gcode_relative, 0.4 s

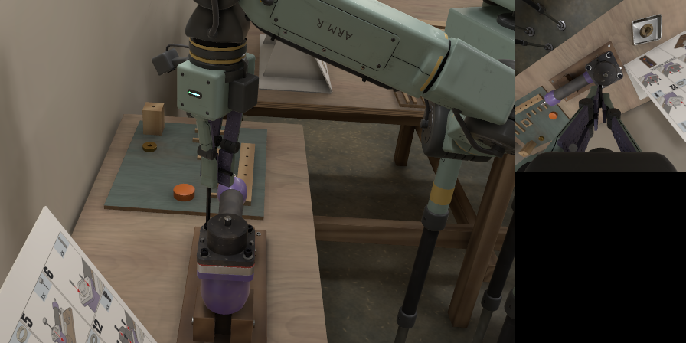R 701 131 260, 0 0 -100, 78 63 0, 4. Camera 898 758 666, -32 -79 -52, -94 34 6

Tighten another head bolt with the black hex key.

G91 G1 X3.1 Y0.9 Z0.0 A0.3 B0.0 C-35.1 S0.0
